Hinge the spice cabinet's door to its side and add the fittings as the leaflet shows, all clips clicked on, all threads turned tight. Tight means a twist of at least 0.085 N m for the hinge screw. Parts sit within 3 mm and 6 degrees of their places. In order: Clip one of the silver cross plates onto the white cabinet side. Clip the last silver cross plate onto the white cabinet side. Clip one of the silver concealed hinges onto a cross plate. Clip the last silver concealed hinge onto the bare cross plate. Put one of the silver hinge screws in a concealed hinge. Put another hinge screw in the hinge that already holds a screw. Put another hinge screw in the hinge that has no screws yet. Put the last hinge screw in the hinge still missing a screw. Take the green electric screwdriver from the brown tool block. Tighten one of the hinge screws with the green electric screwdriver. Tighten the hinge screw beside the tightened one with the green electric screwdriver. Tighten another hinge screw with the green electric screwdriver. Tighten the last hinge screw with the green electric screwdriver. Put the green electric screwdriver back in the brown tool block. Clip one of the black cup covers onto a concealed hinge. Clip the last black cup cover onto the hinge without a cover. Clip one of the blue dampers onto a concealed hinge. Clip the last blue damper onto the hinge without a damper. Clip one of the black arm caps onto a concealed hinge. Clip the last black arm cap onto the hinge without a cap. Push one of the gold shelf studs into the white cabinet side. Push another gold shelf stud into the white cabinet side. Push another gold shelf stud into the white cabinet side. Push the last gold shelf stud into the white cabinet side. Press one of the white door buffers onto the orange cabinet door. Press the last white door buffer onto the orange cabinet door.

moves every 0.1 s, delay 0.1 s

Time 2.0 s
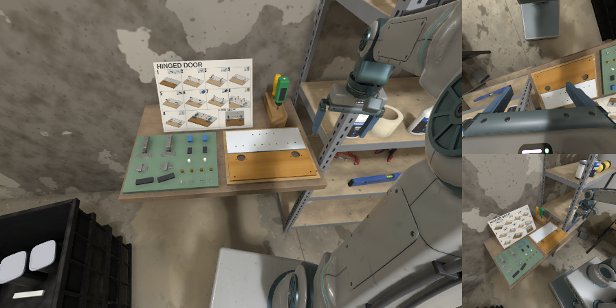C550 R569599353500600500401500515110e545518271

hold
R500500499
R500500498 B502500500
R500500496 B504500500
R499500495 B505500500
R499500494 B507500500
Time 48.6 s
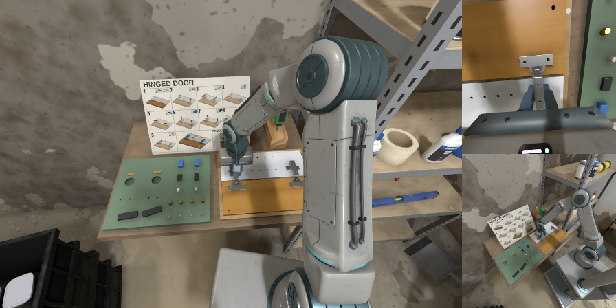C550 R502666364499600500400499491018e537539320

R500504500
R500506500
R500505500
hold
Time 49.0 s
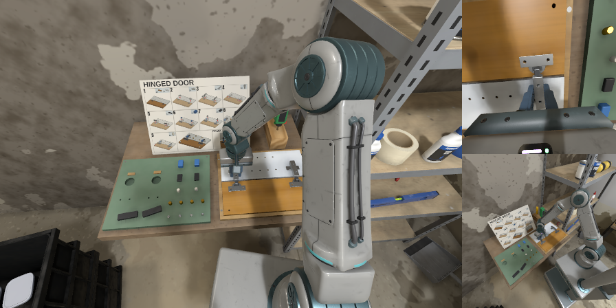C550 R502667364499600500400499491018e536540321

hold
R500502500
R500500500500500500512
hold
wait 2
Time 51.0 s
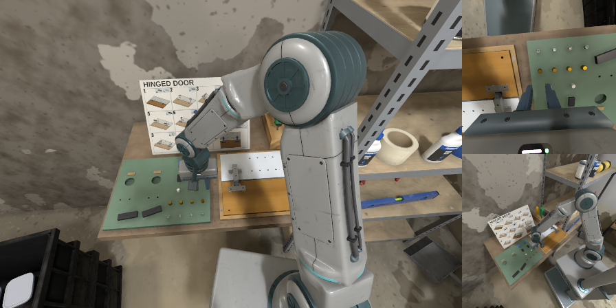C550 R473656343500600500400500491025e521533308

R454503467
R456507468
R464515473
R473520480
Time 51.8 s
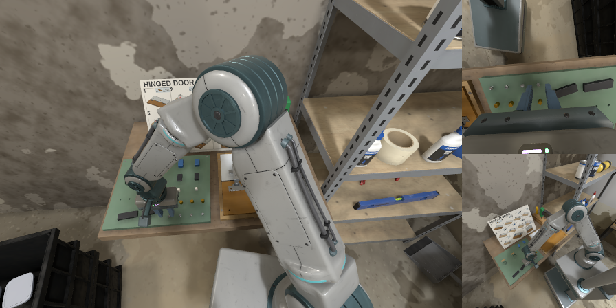C550 R445664322500600500400500492025e502539306

hold
hold
hold
R500505500
R501510499
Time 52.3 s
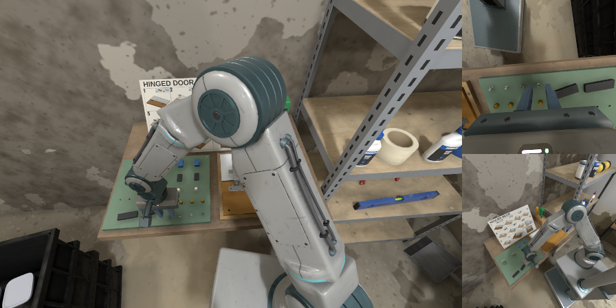C550 R445664322500600500400500492025e501539306

R501512499
R500509500
R500505500
hold
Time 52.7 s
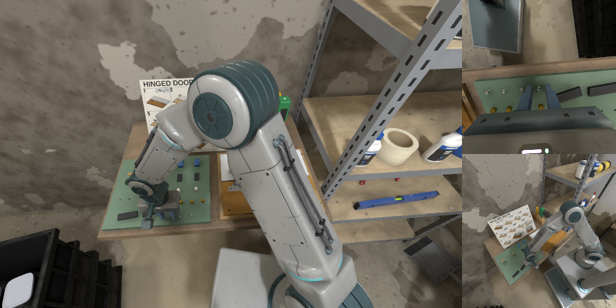C550 R445668322500600500400500492025e499541307

hold
R500500500500500500474
hold
hold
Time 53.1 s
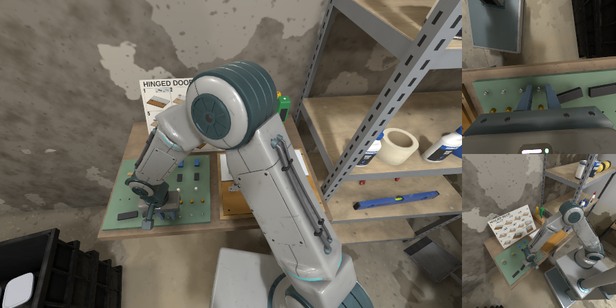C550 R445669322500600500400500492025e499542308

hold
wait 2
R500491500
R502482501
R512471506
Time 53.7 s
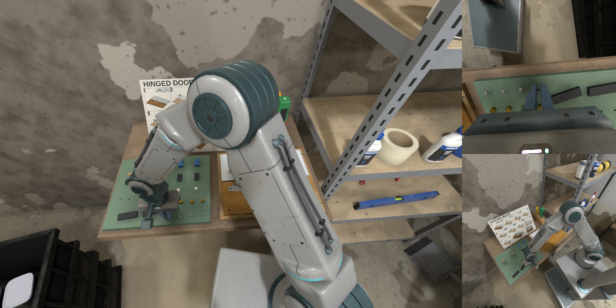C550 R445667322500600500400500492008e500541307

R524467512
R537473518
R545485522
R550495525
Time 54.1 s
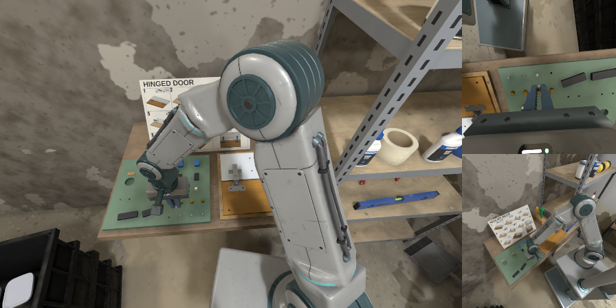C550 R456656327499600500400499492008e510534304

R551498526
R550499526500500500500
R550500526
R550502526
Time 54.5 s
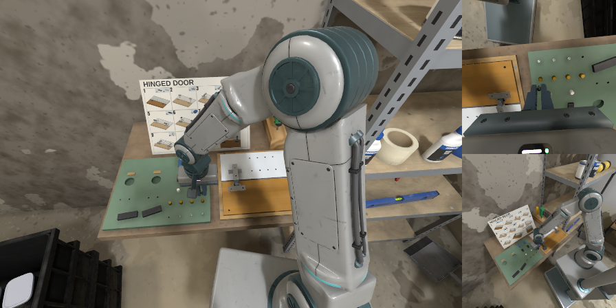C550 R476655338499600500400499492008e522530304

R549504525500500500500e526500509
R542509521
R533514517
R518513509
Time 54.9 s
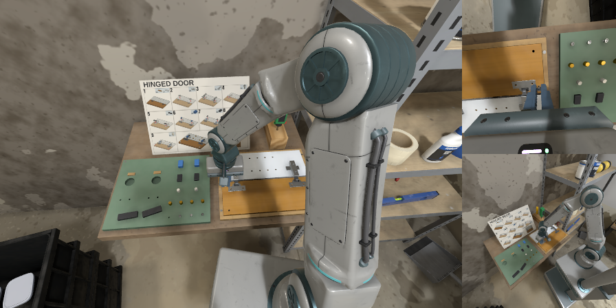C550 R494658347499600499400499492008e533530307

R507509504
R501504500
hold
hold
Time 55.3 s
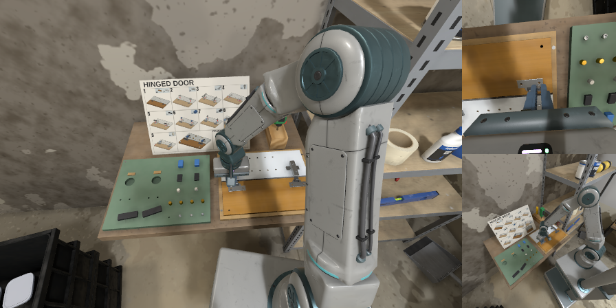C550 R498661349499600500400499492008e534532310

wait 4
R500506500
R500512500
R500513500
R500509500
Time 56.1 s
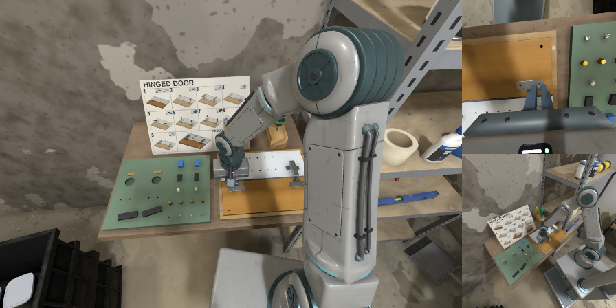C550 R497663349499600500400499492008e533533312

R500506500
R500505500
R500503500
R500501500
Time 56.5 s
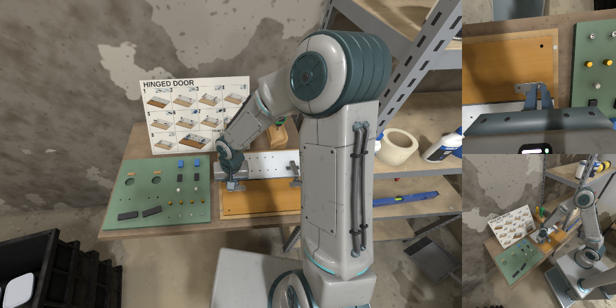C550 R497666349499600500400499492008e532535314

hold
hold
R500502500
R500503500
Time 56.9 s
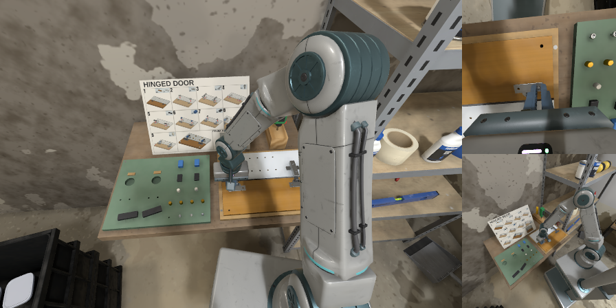C550 R497667349499600500400499492008e532535314

hold
hold
R500501500
R500500500500500500512
hold
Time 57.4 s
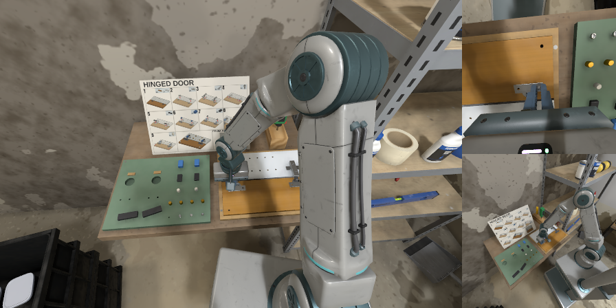C550 R497667349499600500400499492008e532535314

hold
hold
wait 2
R500490500
R497481498500500500506
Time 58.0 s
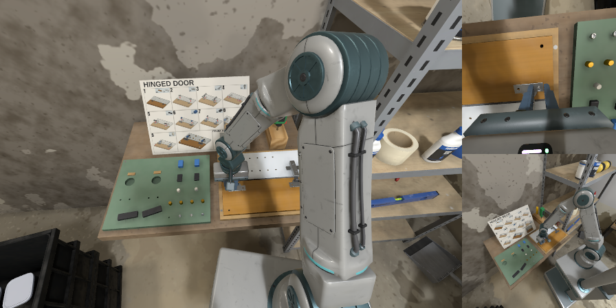C550 R497667349499600500400499492020e532535314

R485474490
R470475481
R458483474
R453492471
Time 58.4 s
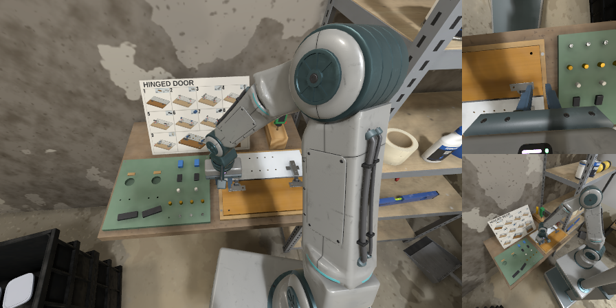C550 R490657344499600500400499492026e531530307

R451498471
R451500471
R451503470
R453507471
